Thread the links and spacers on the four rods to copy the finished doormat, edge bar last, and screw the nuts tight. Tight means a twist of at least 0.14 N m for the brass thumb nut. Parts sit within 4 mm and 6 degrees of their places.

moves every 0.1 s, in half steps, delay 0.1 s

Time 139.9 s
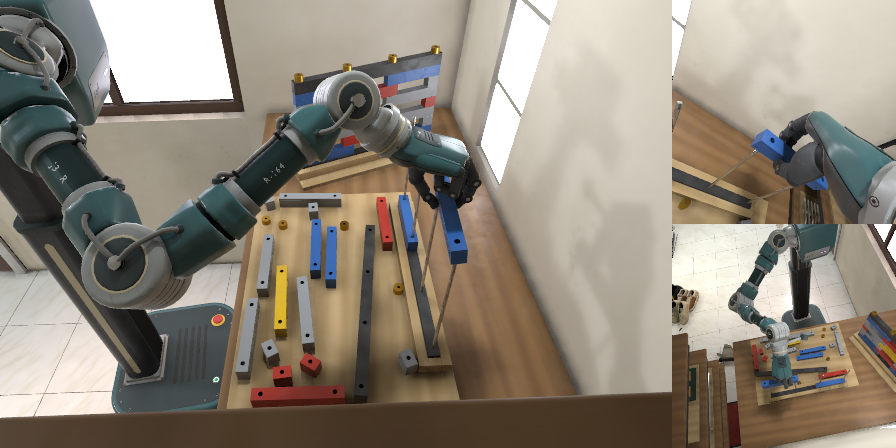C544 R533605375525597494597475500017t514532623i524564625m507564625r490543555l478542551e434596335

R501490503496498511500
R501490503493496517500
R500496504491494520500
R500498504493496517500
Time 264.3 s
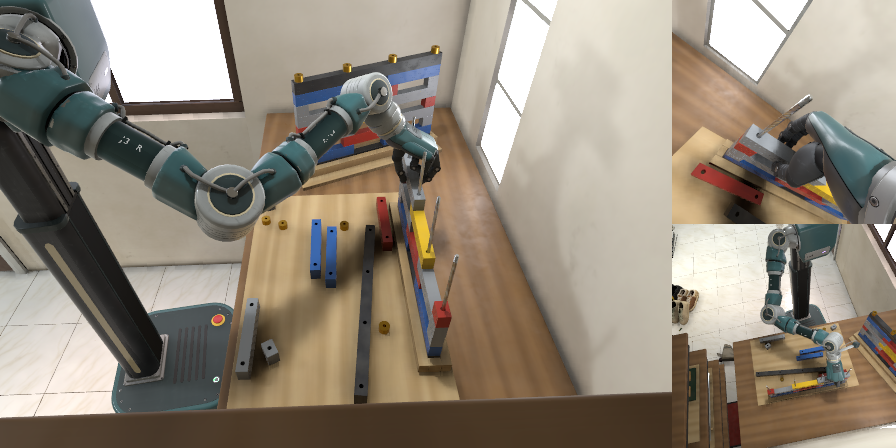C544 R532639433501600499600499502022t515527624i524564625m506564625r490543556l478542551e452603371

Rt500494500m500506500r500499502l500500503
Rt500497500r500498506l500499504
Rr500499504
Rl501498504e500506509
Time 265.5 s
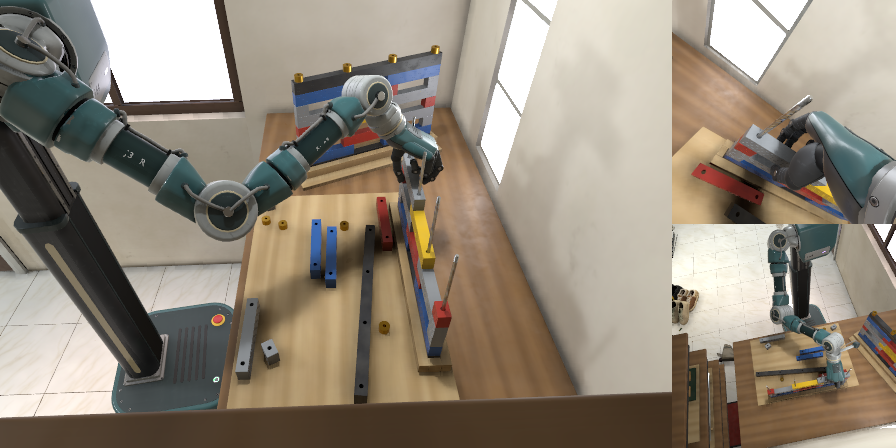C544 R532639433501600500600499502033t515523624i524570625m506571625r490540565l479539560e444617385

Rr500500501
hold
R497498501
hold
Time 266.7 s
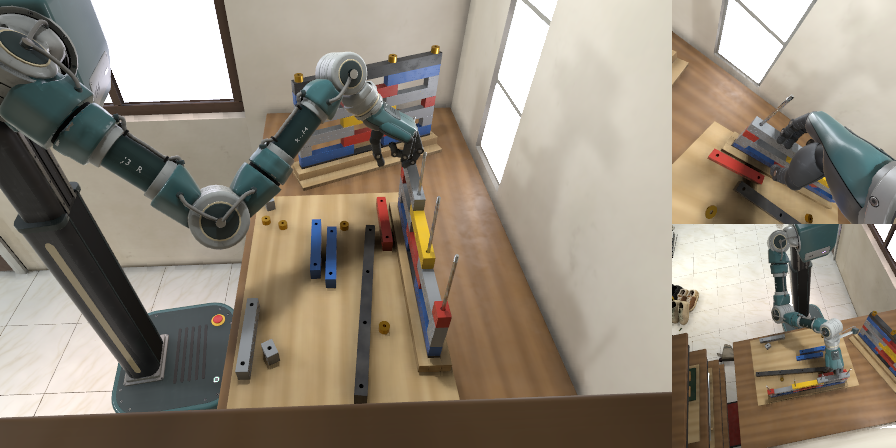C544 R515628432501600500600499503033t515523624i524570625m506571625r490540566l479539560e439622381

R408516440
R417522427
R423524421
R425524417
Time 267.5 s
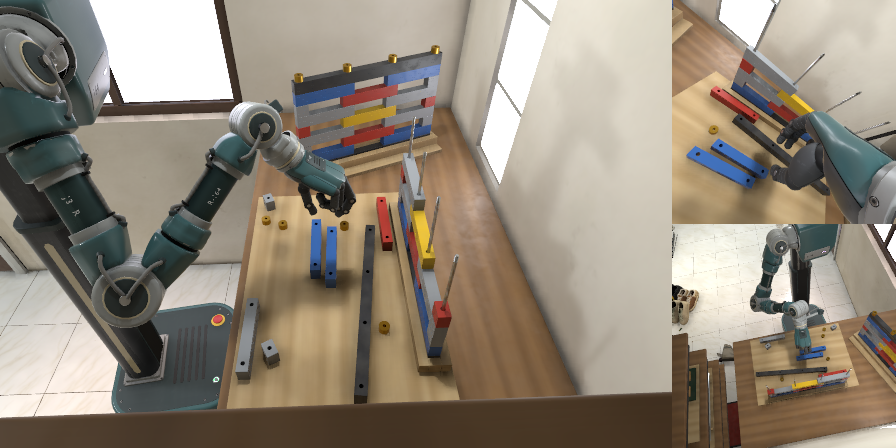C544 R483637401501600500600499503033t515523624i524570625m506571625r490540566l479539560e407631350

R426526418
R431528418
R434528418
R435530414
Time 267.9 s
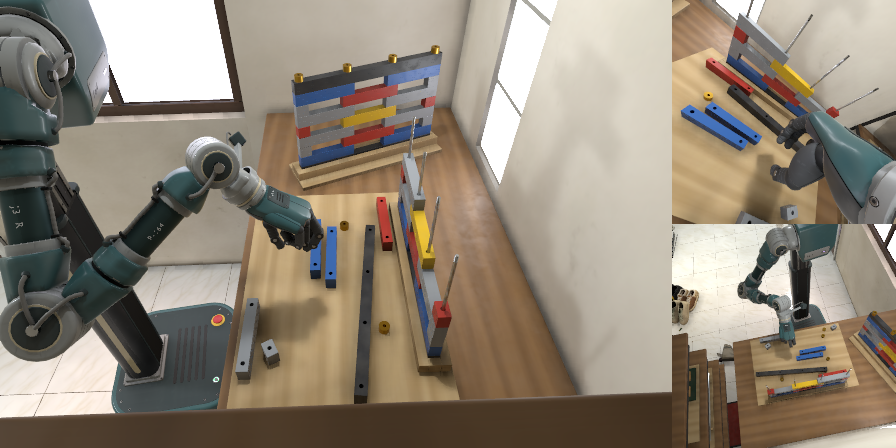C544 R469643383501600500600499503033t515523624i524570625m506571625r490540566l479539560e383626335

R434534416502502501500e372460468
R433540422e370464488
R434550434e376468505
R442568452
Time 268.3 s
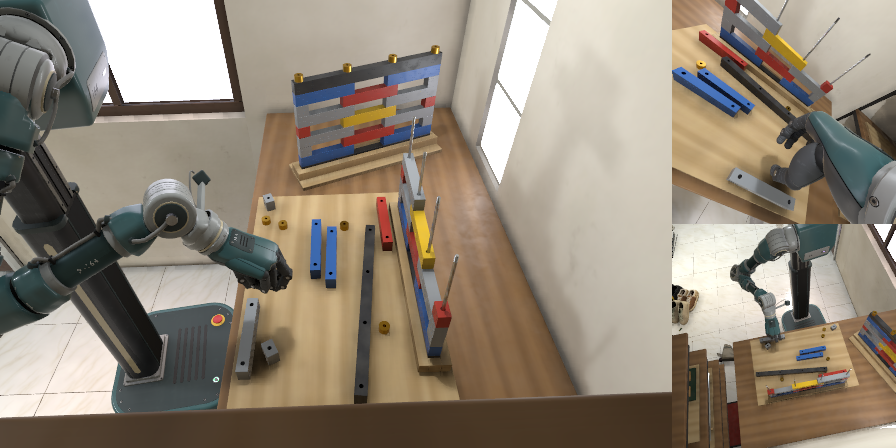C544 R455651367500600502600500502033t515523624i524570625m506571625r490540566l479539560e357618332

R456578471
R476570489
R491552500
R498528504
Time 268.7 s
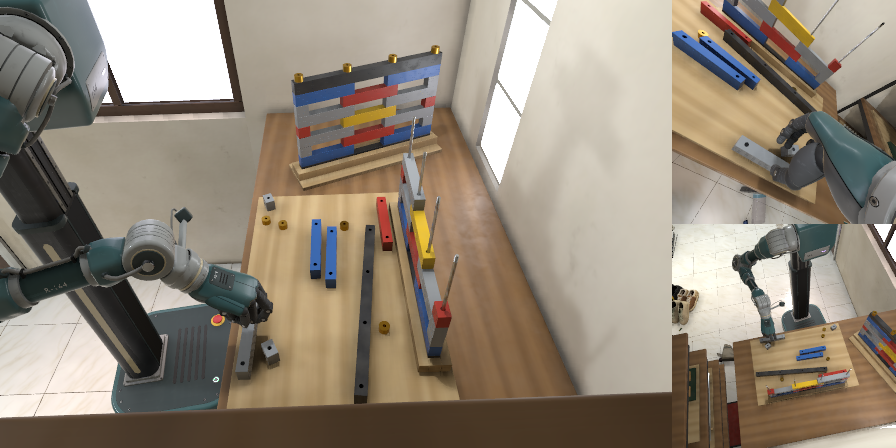C544 R449665363500600501600500502033t515523624i524570625m506571625r490540566l479539560e346617336

hold
hold
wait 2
R502500501
R504500502
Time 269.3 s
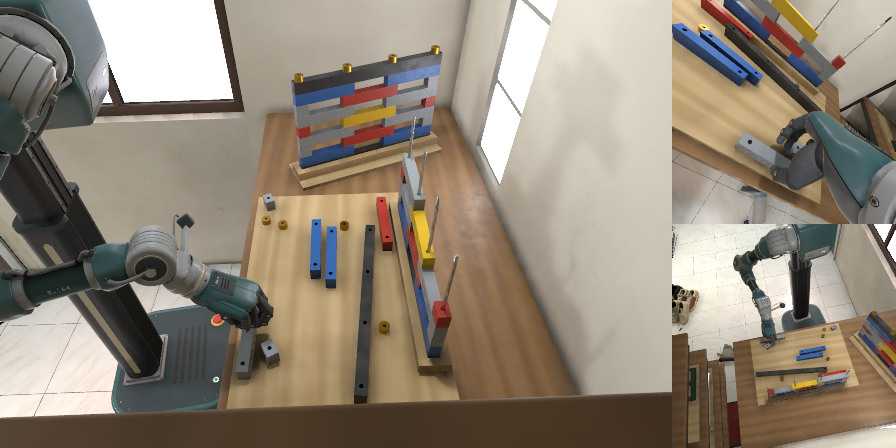C544 R450666363500600501600500501033t515523624i524570625m506571625r490540566l479539560e346618337

hold
hold
hold
R500514500
R500530500
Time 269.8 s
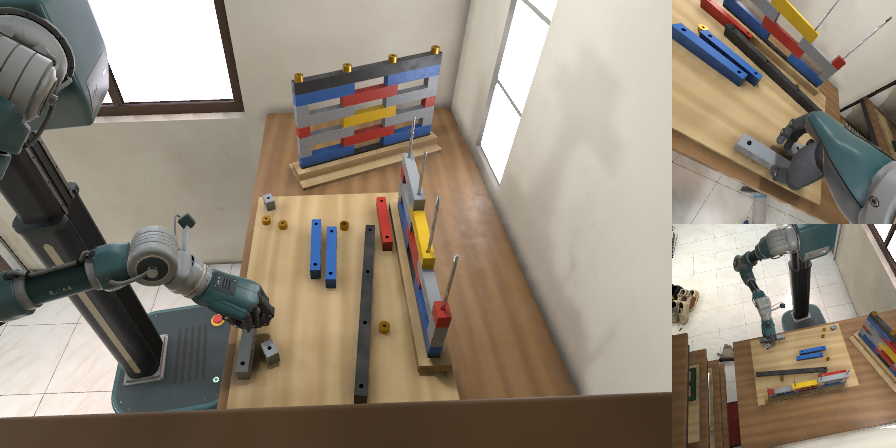C544 R450666363500600501600500501033t515523624i524570625m506571625r490540566l479539560e346618337

R500540500
R500540500t500503500i500497500m500498500
R499534502t500505500i500494500m500495500
R501522503t500505500
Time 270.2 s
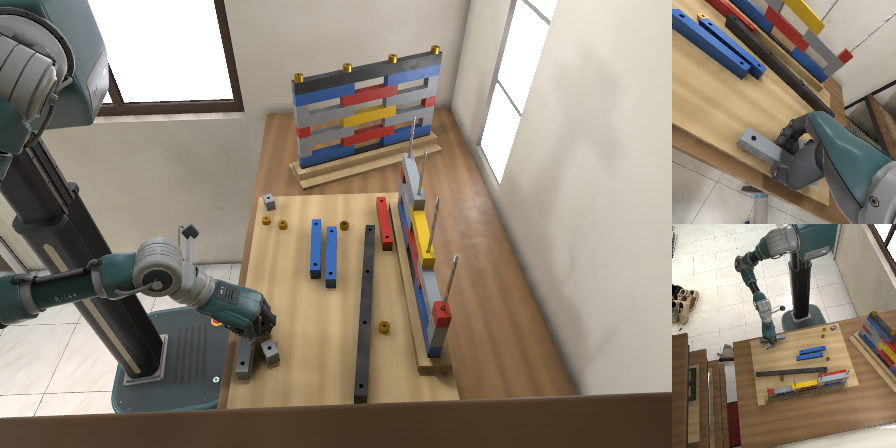C544 R450674363500600501600500501030t515524624i524569626m506569625r490540566l479539560e346620339

R501510503t500505500i499494500m500495500
Rt500504500i499494500m500495500
Rt500499500i500494500m500495500
R499500502t500499500i500499500m500495500
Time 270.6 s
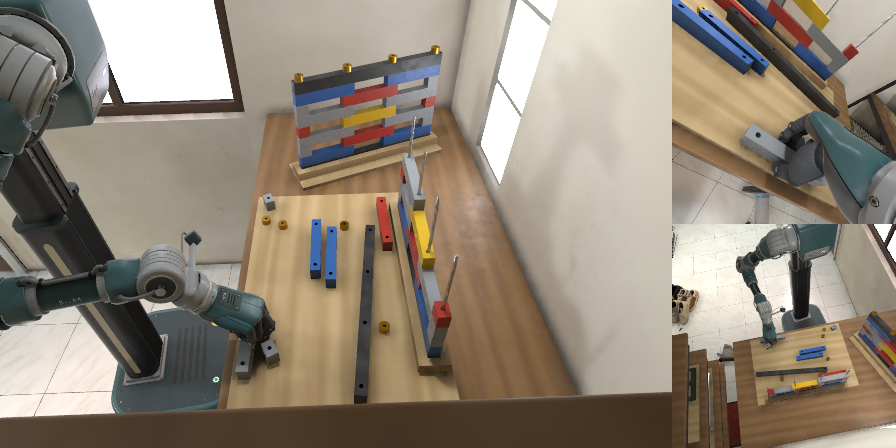C544 R450676363500600501600500501020t515528625i524563626m506563625r490540566l479539560e346621340

R499498502t501507498i499496498m500498499r500500499
R499482502t501516496i499494498m500497498r500500497l500500497
R502460501t502520494i499491497m500495497l501500497
R512436502m500493497r500500497
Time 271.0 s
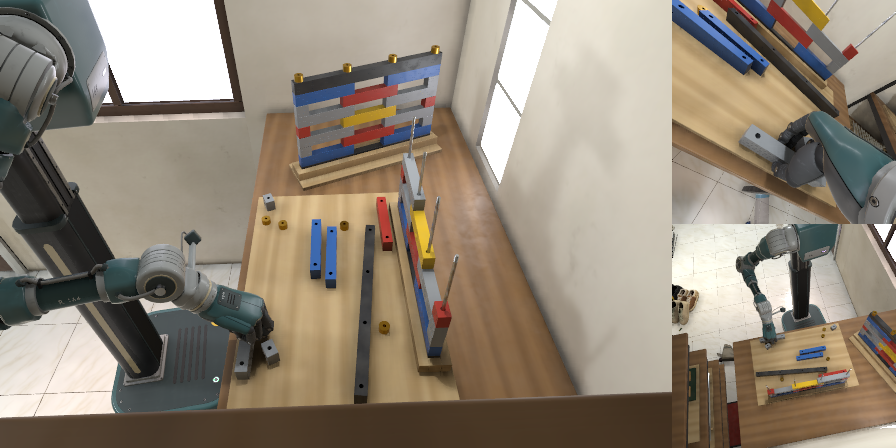C544 R450674363500600501600500501018t515529624i524562626m506563625r490540564l478539558e346620339

R525420505t502517495i498490497m499492496r500500497l501501497
R551414507r500500497
R570418509r500500497l500500498
R584422510r500500497l500500498
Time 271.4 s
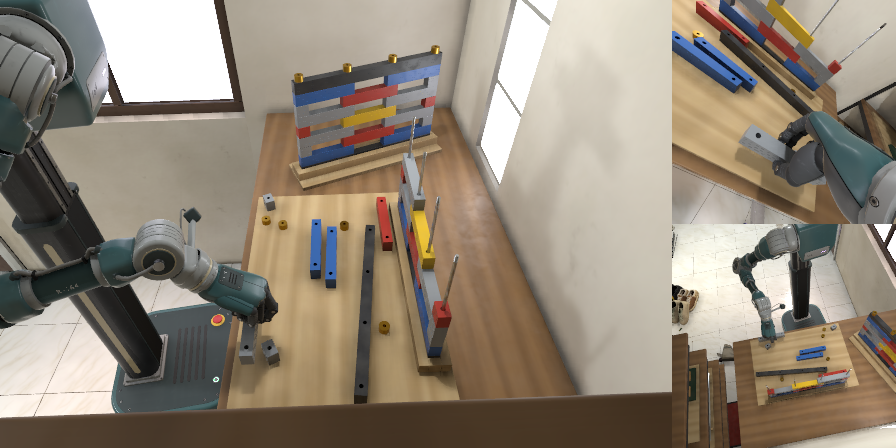C544 R457658363501600501600499501017t515530624i524561626m506562625r491540561l479540555e358619332

R584424510
R583424511r499501498l500501498
R583424511498498499500
R583424511
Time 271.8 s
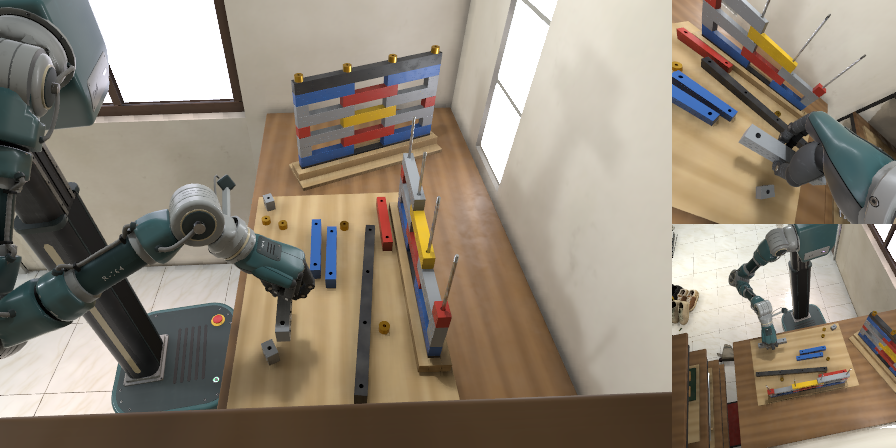C544 R474643365500600501600500502017t515530624i524561626m506562625r490540558l479540552e382618327

R584424510r500501499l500501499
R581422510
R581422510
R581422510501500498500r500501499
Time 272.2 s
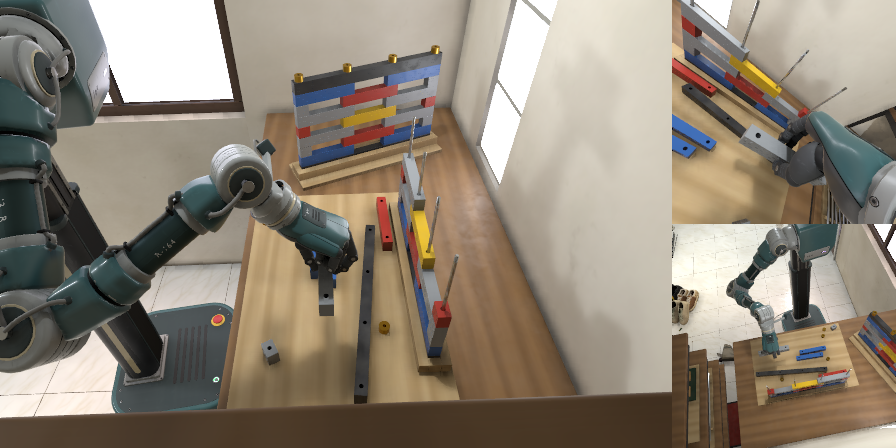C544 R492628367500600500600500503017t515530624i524561626m506562625r490541557l478542551e405612327

R581422510
R581422510
R583424511
R586428511
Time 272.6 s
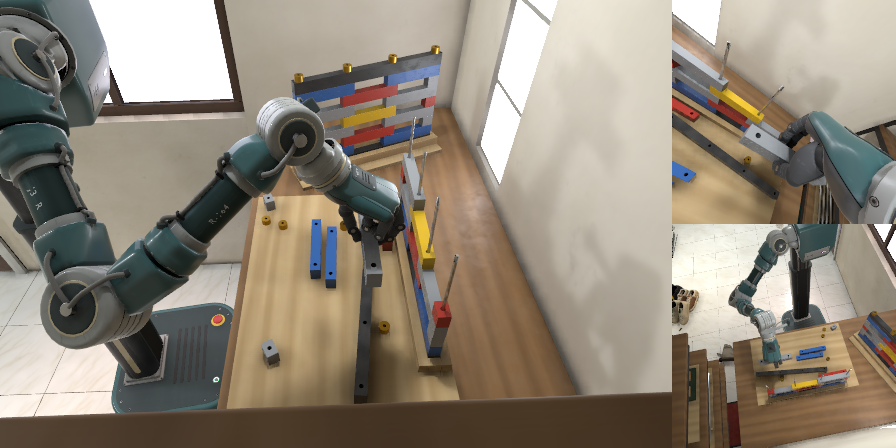C544 R509612368500600501600500503017t515530624i524561626m506562625r490542556l478542551e425605334

R588436510501498498500
R585456508
R577480506
R555502503
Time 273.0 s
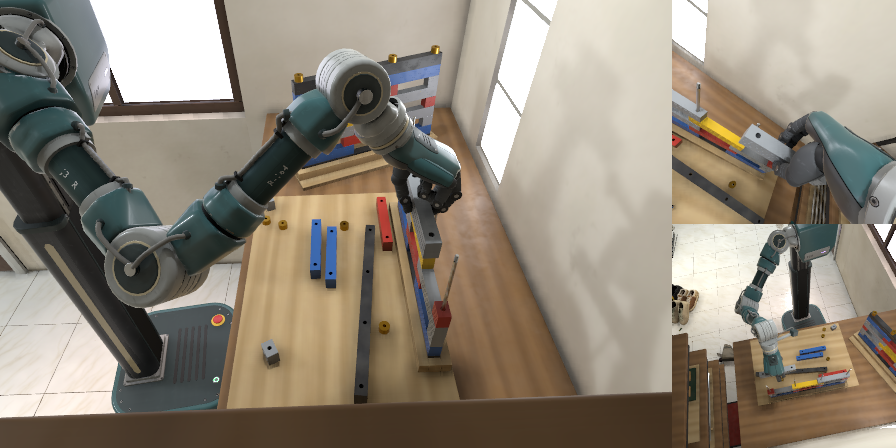C544 R528601370500600501600500504017t515530624i524561626m506562625r490542556l478542551e440598344

R535512503
R512512502
R502504501
hold
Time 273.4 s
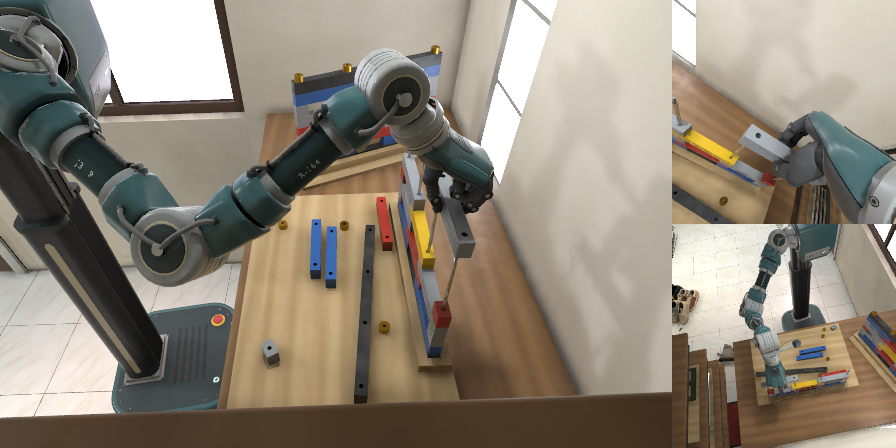C544 R535603370500600501600500504017t515530624i524561626m506562625r490542556l478542551e443597346

hold
R496498503498500499500
hold
R496502503498502499500
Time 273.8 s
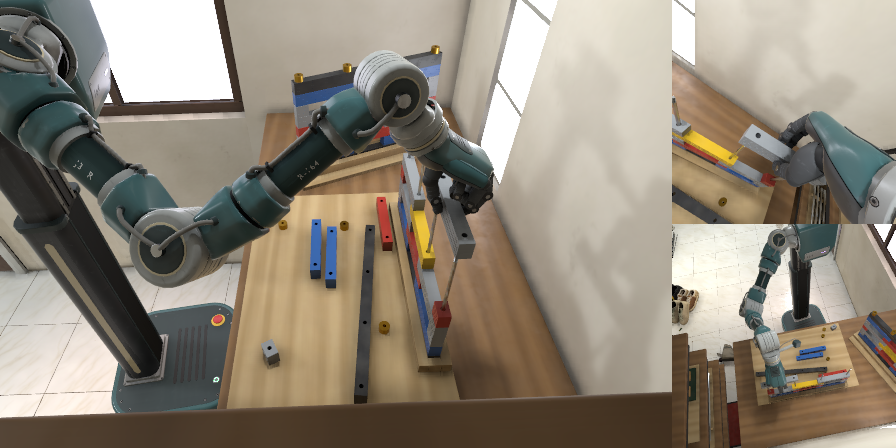C544 R535603370501600501600499504017t515530624i524561626m506562625r490542556l478542551e442598346

R498510504498504499500
R498514504
R498514504501502498500
R497512501
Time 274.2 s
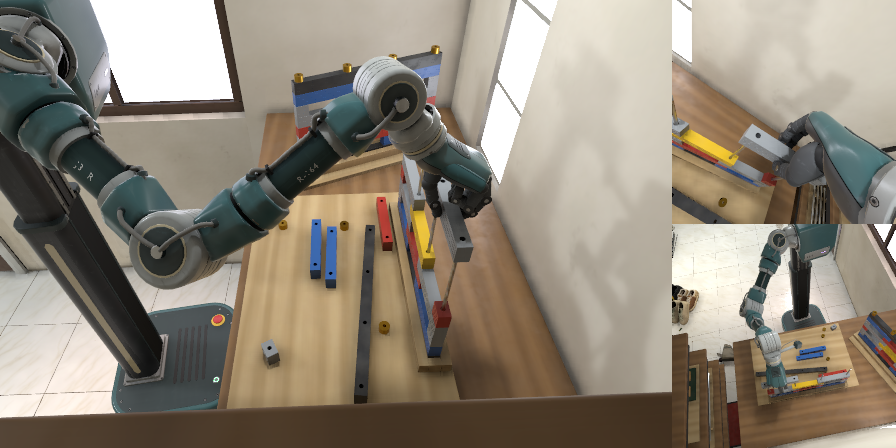C544 R535606370501600500600499502017t515530624i524561626m506562625r490542556l478542551e442599346

R497514501
R497514501
R498516504
R496512503
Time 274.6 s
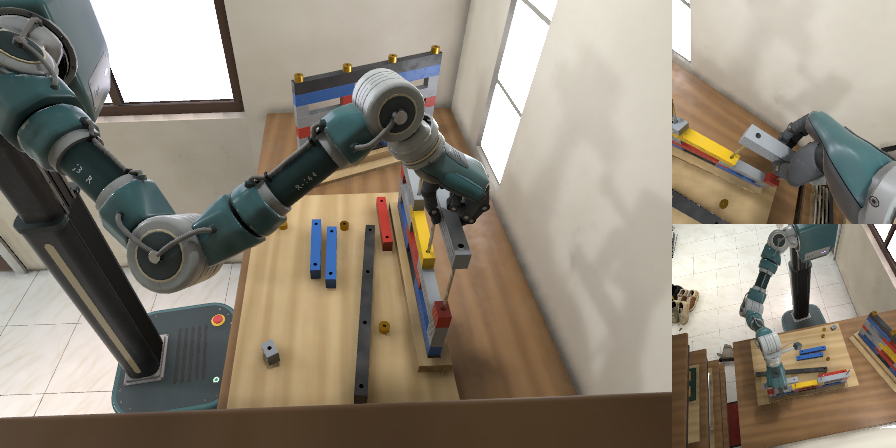C544 R535609370502600501600498502017t514530624i524561626m506562625r490542556l478542551e440601346

R496506503
hold
hold
R496498503
R496492503500500500500
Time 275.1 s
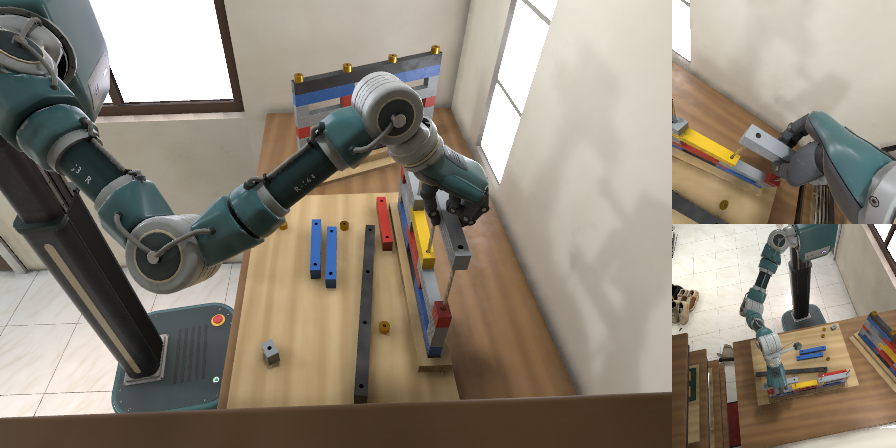C544 R535610370502600501600498502017t514530624i524561626m506562625r490542556l478542551e440601346

R496492503
hold
R495498502
R497502501
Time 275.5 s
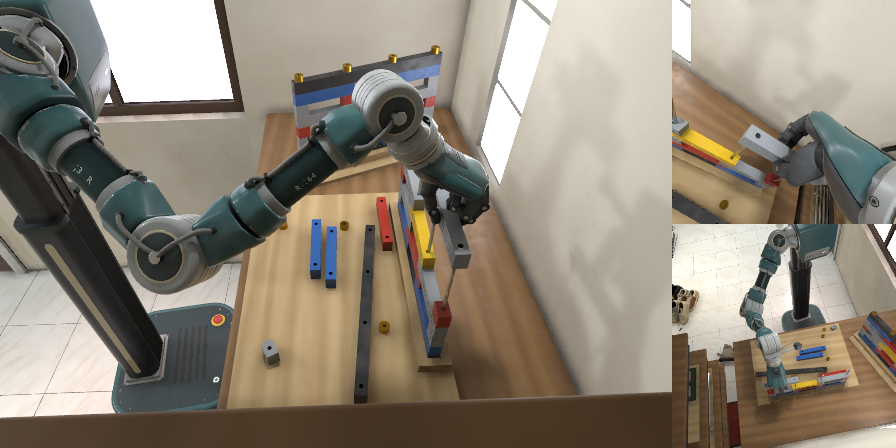C544 R535609370502600501600498502017t514530624i524561626m506562625r490542556l478542551e440601346

R497506501
R497508501
R496506503
hold
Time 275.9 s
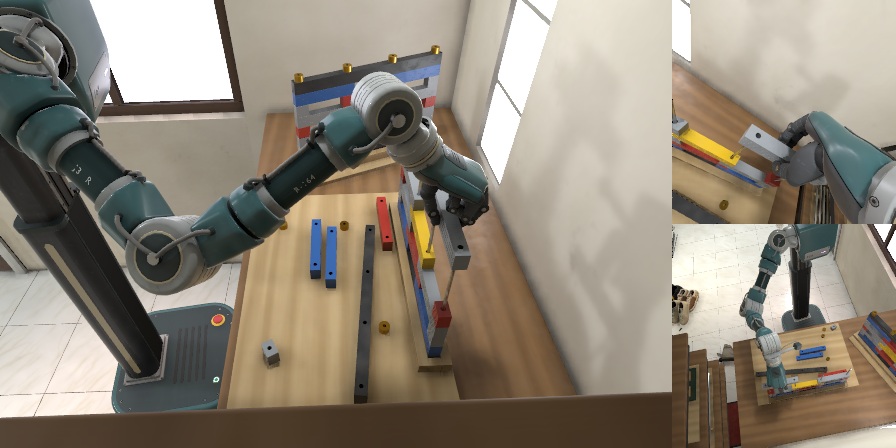C544 R535610370502600501600498502017t514530624i524561626m506562625r490542556l478542551e440601346

hold
R496498503
R496492503
R496492503
hold
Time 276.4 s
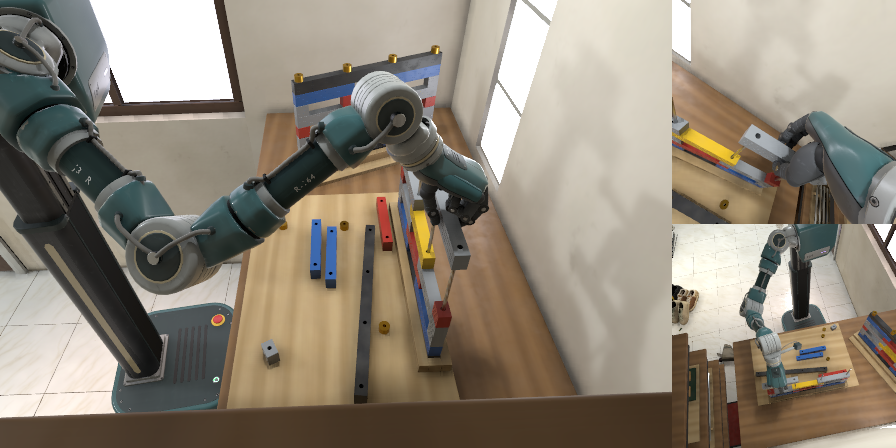C544 R535609370502600501600498501017t514530624i524561626m506562625r490542556l478542551e440601346

R496498503
R497502501
R497506501
R497508501t504517495i498489496m500493498r500501500
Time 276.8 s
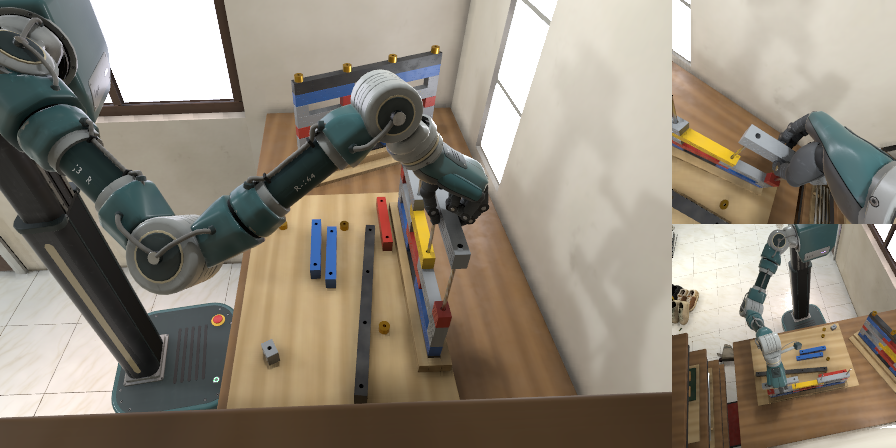C544 R535609370502600501600498502017t514530624i524561626m506562625r490542556l478542551e440601346

hold
hold
hold
R498498504
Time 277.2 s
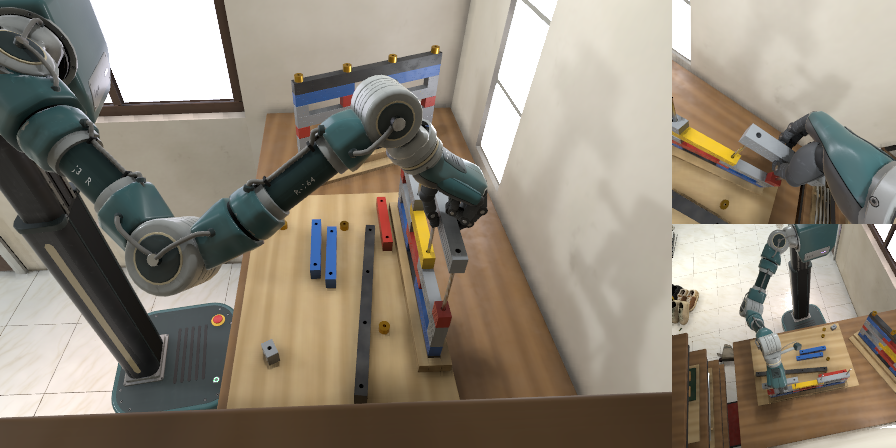C544 R535611370502600501600498502017t515530624i523561626m506562625r490543556l478542551e440601346

hold
R495498504
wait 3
R498512504496498500500
R498530504493498501500
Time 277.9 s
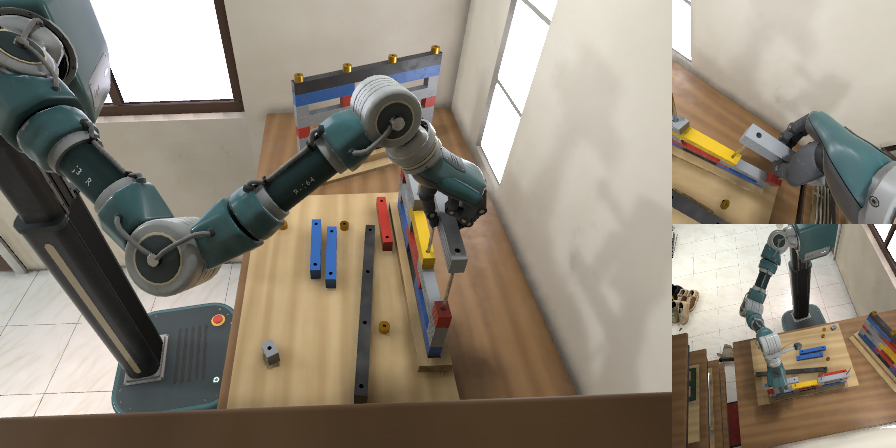C544 R534611371502600501600498502017t515530624i523561626m506562625r490543556l478542551e440602346

R498552504t502517495
R497566501
R497578501
R497578501
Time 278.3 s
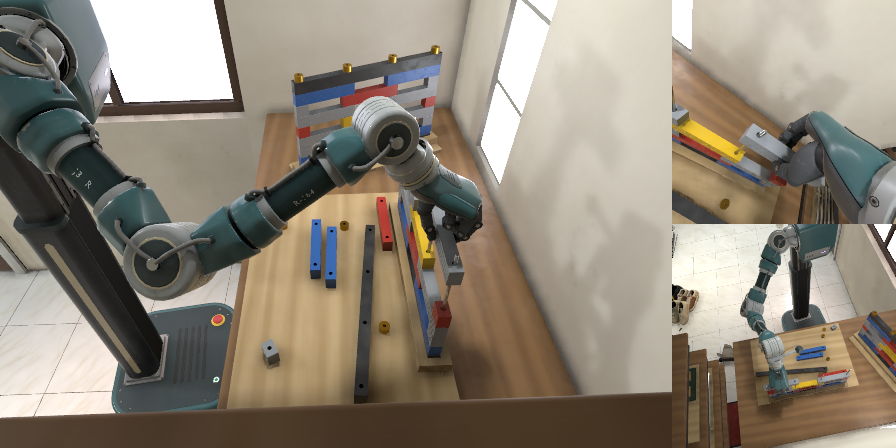C544 R535622371501600498600499502017t515530624i523561626m506562625r490543556l478542551e436607346

R496568503
R496554503
R496536503
R497524501t501513497i499492498m500495498
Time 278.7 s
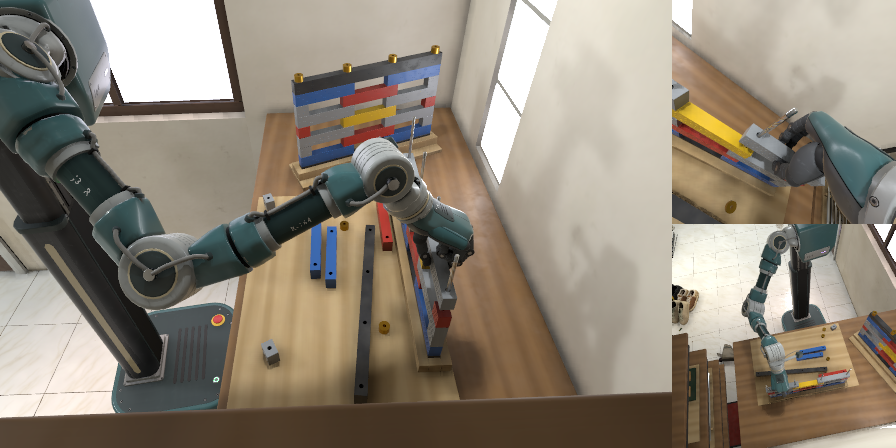C544 R535636371501600498600499502017t515530624i523561626m506562625r490543556l478542551e433611347

R497510501t500504499i500497499m500498499
R497504501t500499500i500501500m500501500
R498500504m500501500
Rt500499500i500502500m500502500
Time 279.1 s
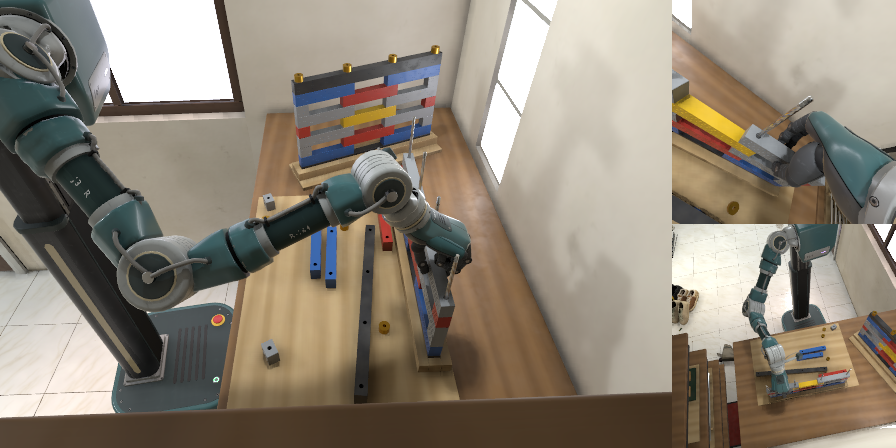C544 R535639371502600498600498502020t515527624i523563626m506563625r490543556l478542551e433612347

Rt500498500i500503500m500503500
Rt501495500i500507500m500506500r500499501l500499501
Rt501494500i500507500m500506500r500498504l500498504
Rt500497500l500499503
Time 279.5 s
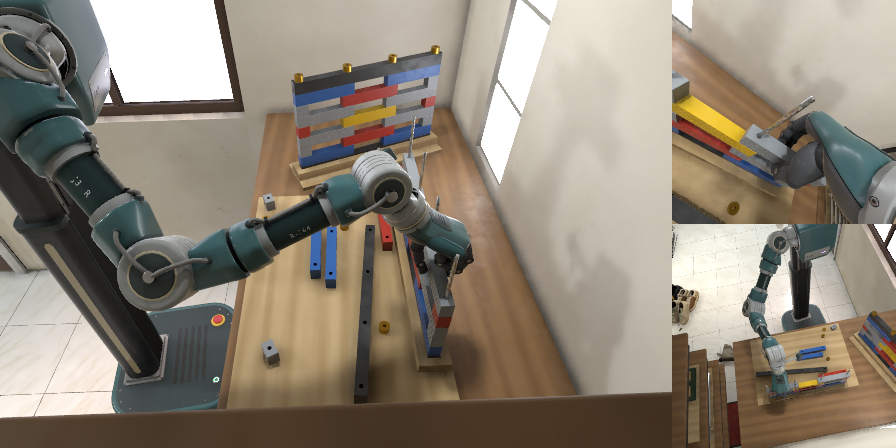C544 R535639371501600498600499502031t515523625i523569626m506569625r490542558l478540553e433612347

Rm500502500r500499507l501499505
R497490501t500501500l501499504
R498470504502498501500r500500504l501499504
R486454504504498502500r500500502l500500502
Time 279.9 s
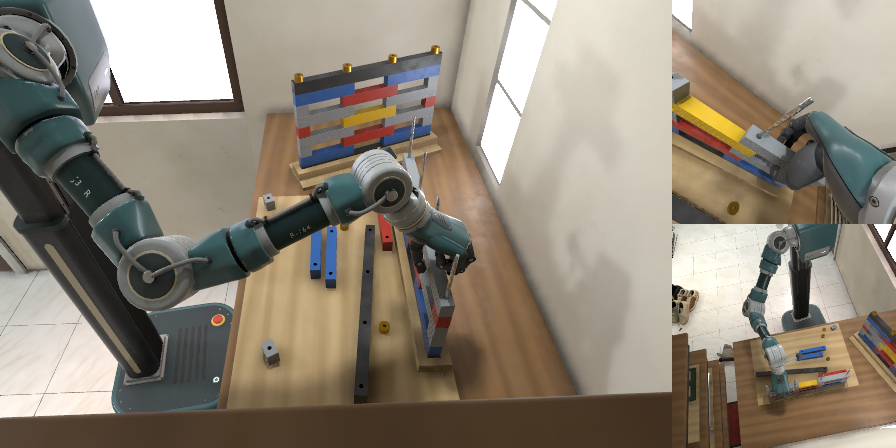C544 R535637371501600498600499503033t515523624i523571626m506571625r490540565l479539558e433611347

R459448505
R428456506502500501500
R403472510
R395490524504498502500
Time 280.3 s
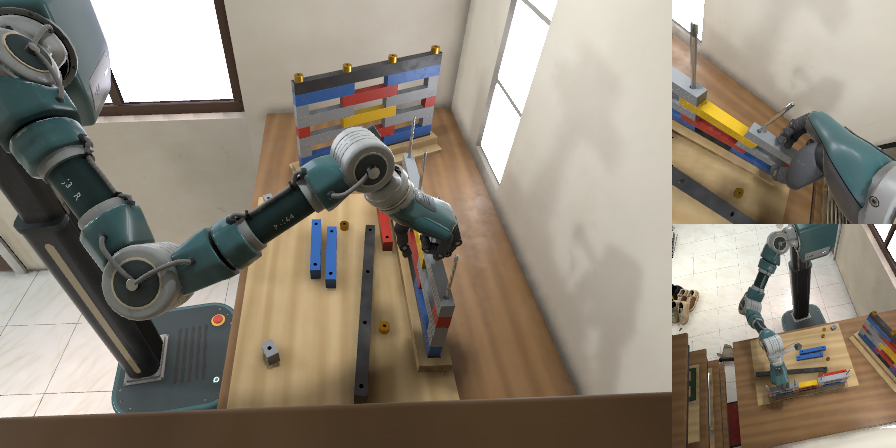C544 R522628372501600500600499503033t515523624i523571626m506571625r490540566l479539559e427611340

R402504549507494504500
R414514569511490504500
R422520583513488505500
R427522587513488505500
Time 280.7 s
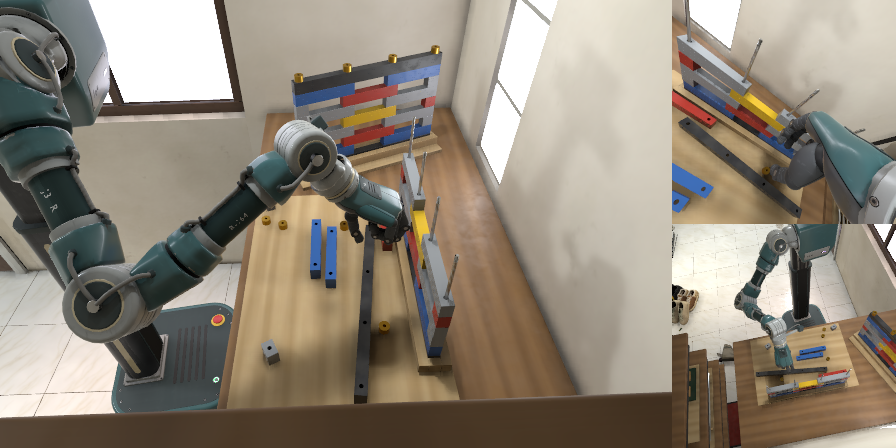C544 R504630384499600506600500509033t515523624i523571626m506571625r490540566l479539559e417616337

R429522591513490505500
R429522591514490503500
R428520588512490502500
R428520588511488504500
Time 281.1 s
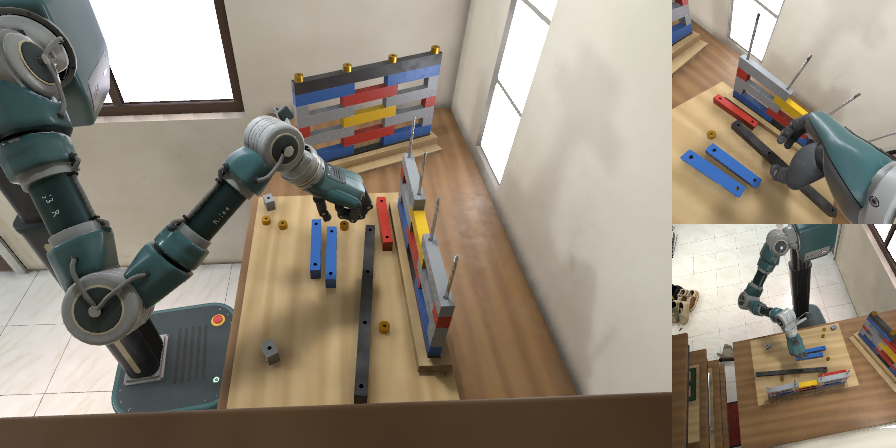C544 R490635403496599515599501516033t515523624i523571626m506571625r490540566l479539559e412623341

R430520589511488504500
R430522589514488503500
R430522589514490503500
R428520588512490502500
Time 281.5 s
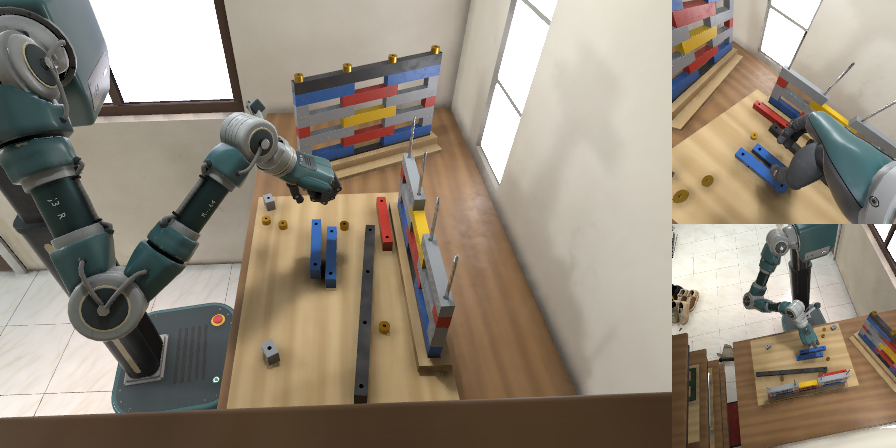C544 R476639421493597524597502524033t515523624i523571626m506571625r490540566l479539559e407629347

R430520589512490502500
R430522589512488502500
R431522588512488502500
R430526585514488503500
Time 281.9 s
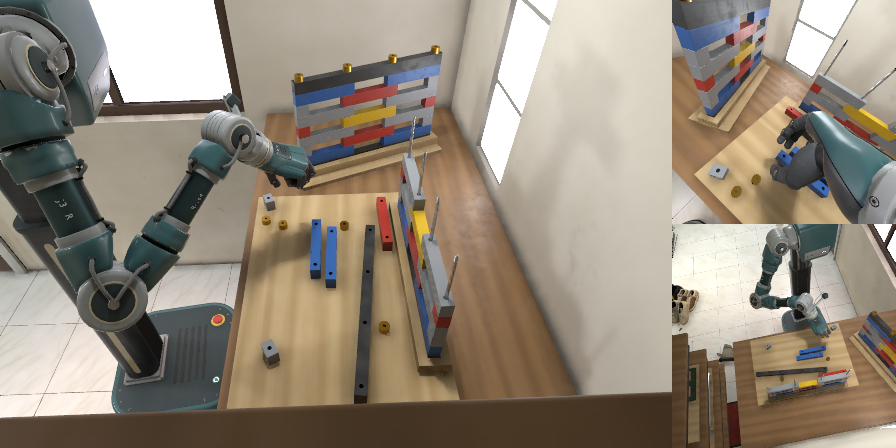C544 R462644440489594531595501532033t515523624i523571626m506571625r490540566l479539559e402636356

R434536582514488503500
R443552571512490502500
R457572554508494502500
R470582534
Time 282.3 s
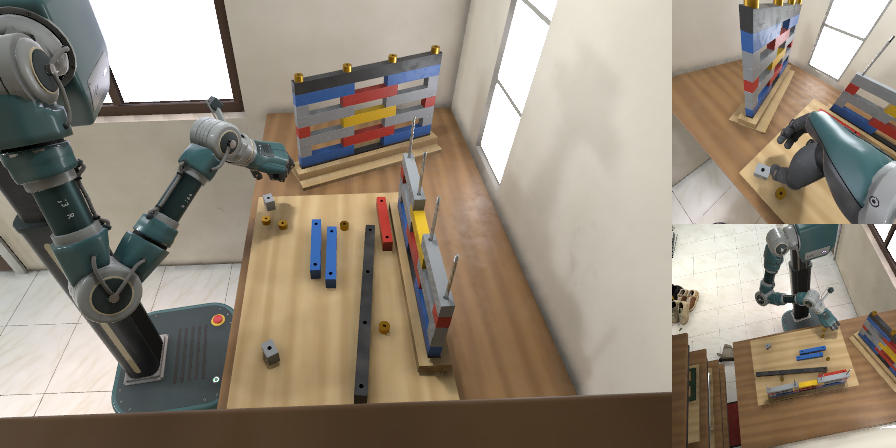C544 R450654455485591538592500538033t515523624i523571626m506571625r490540566l479539559e392641362

R484572516
R493550505
R497526501
hold
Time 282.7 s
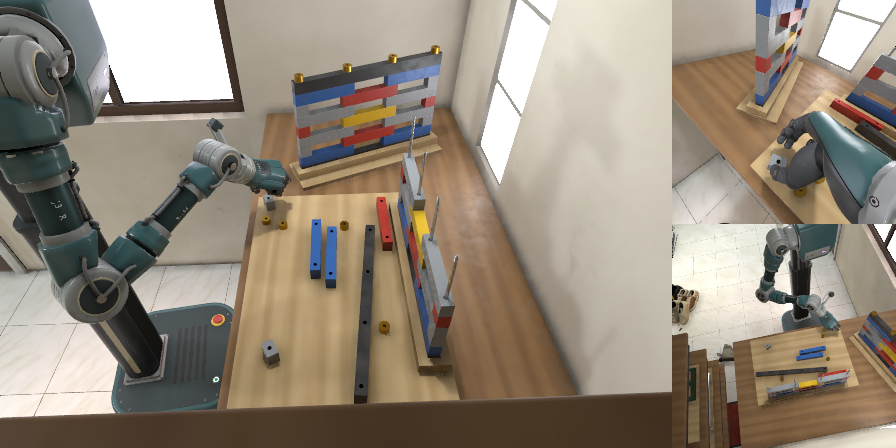C544 R448665457484591538592500538033t515523624i523571626m506571625r490540566l479539559e387642362

R499500502
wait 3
R498500499
hold
hold
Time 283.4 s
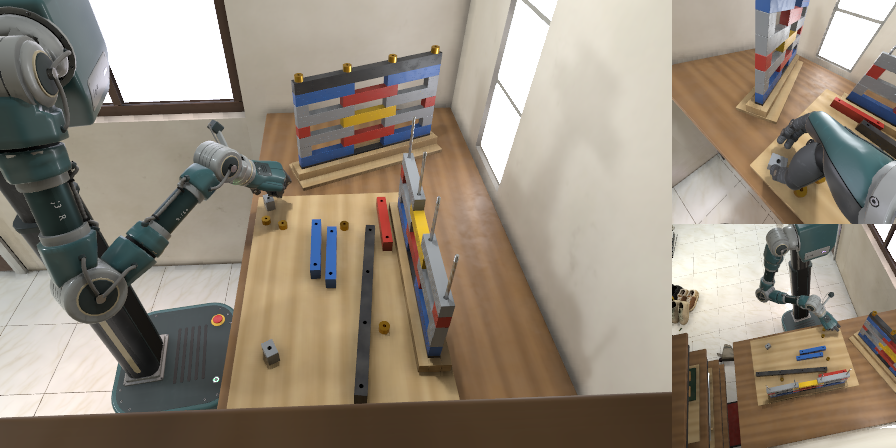C544 R449665457484591538592500538033t515523624i523571626m506571625r490540566l479539559e387642362

hold
R499514502
R499528502
R497538501
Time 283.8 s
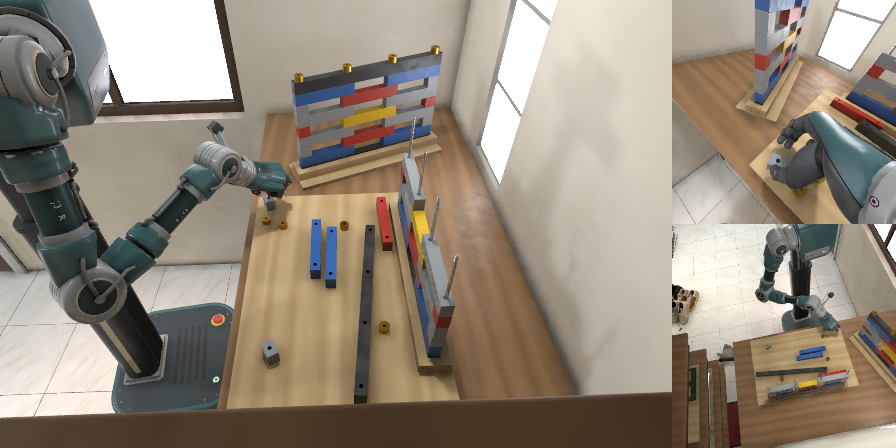C544 R449667456484591538592500538033t515523624i523571626m506571625r490540566l479539559e386642362

R497540501t500503500i500496500m500497500
R497534501t500505500i500494500m500495500
R497524501t500505500i500494500m500495500
Rt500505500i500494500m500495500
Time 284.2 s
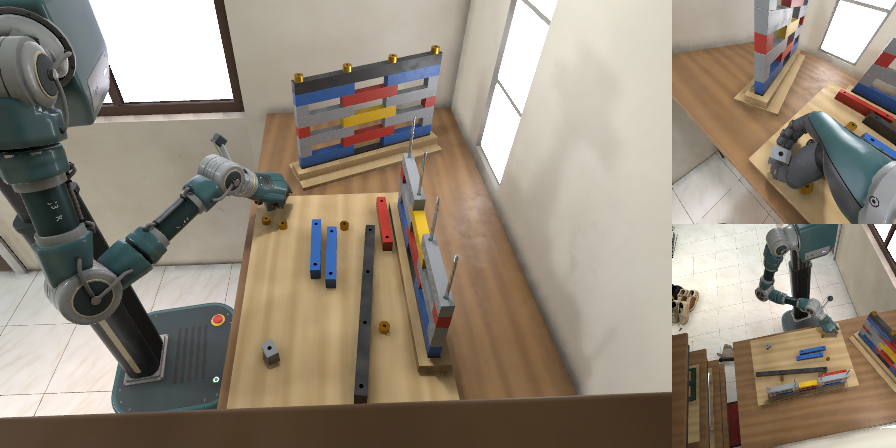C544 R449674456484591538592500538025t515526624i523566626m506567626r490540566l479539559e385642362

R499504502t500504500i500494500m500495500
Rt500504500m500494500e507498495
Rt500503499i500497499m500498499
R496500503t501510497i499495498m500497498r500500499l500500499
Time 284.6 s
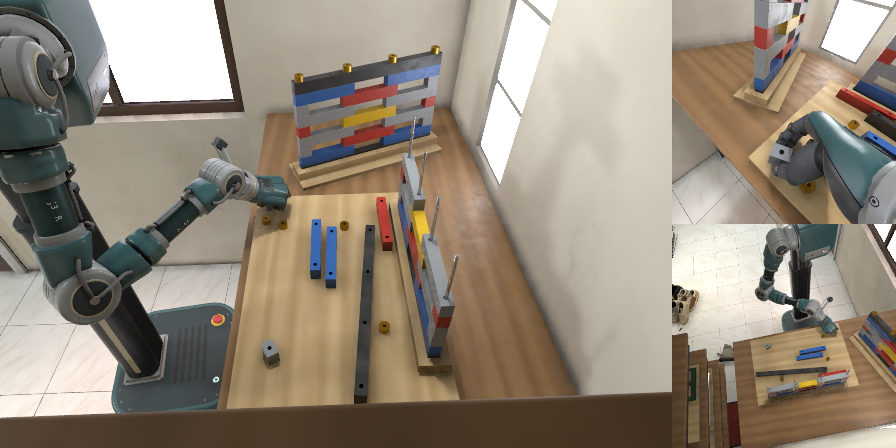C544 R449675456485591538592500538019t515528625i524562626m507562626r490540566l479539559e385641361

R496496503t501517495i499492497m499494497r500500497l501500497
R497480501t502518494i499491497m499493497
R502460501i499490497m499492497r500500497l501501497
R512438500r500500497
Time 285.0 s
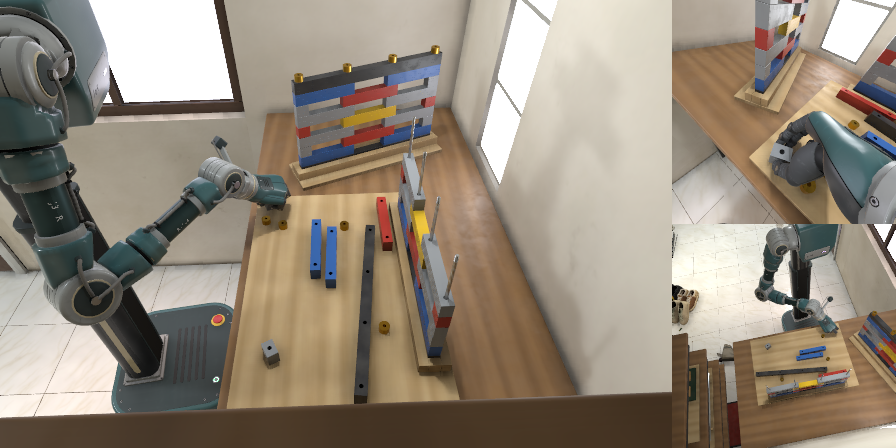C544 R449673456485591538592500538017t515530624i524562626m506563625r490540563l479539556e386641361

R523422499t502517495i498490497l500500498
R544418495500506500500r500500497l500500498
R567420491500512500500
R577424490500514500500r500501497l500501498
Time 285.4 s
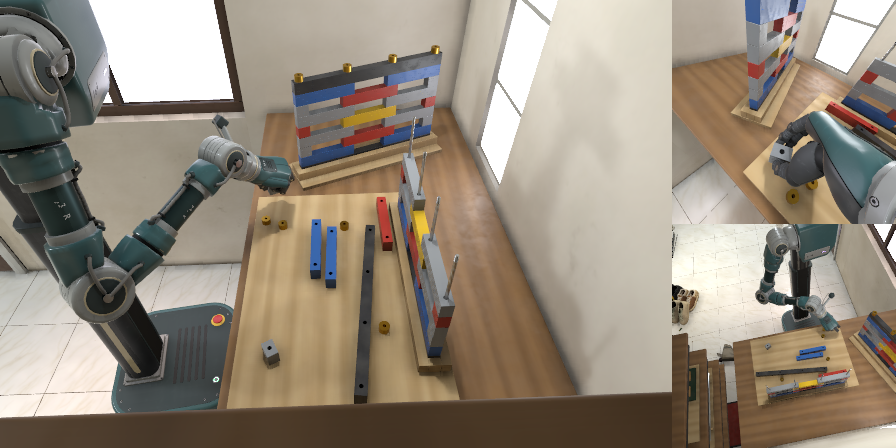C544 R456658455486591539593499536017t515530624i524562626m506562625r491540559l479540554e396641364

R579424489500512500500
R580424487500512500500
R582424488500512500500r499501499l500501499
R581426490498512499500
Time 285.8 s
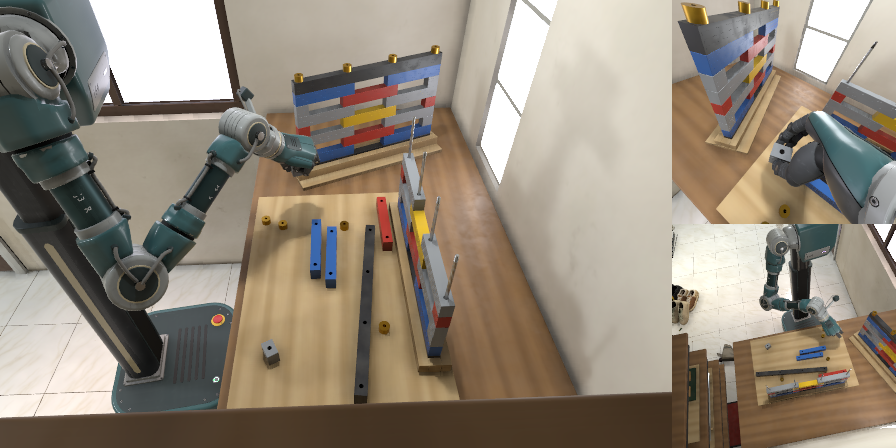C544 R473642453489591540596500527017t515530624i524562626m506562625r491541557l479541552e411638369

R579426489498512499500
R579426489500512500500r500501499
R579426489500512500500
R580424487498512499500
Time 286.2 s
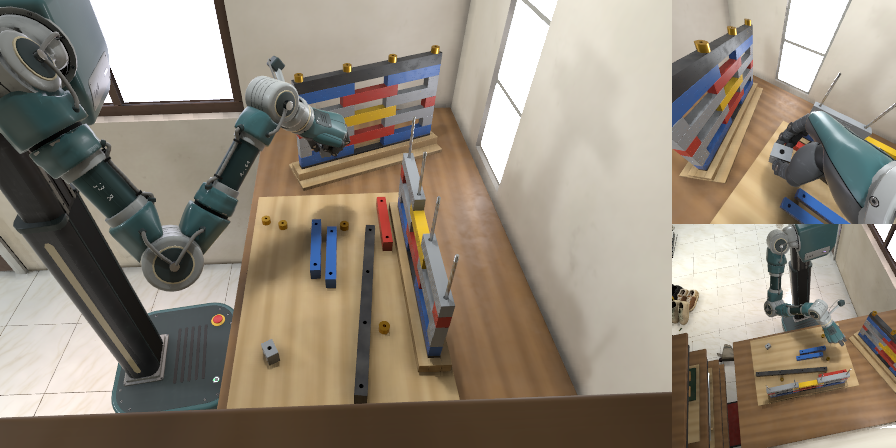C544 R490627450492591541598500519017t515530624i524562626m506562625r490542556l478542551e427631375

R579424489499512497500
R579426489501514498500
R579428489500514500500
R584430489500514500500
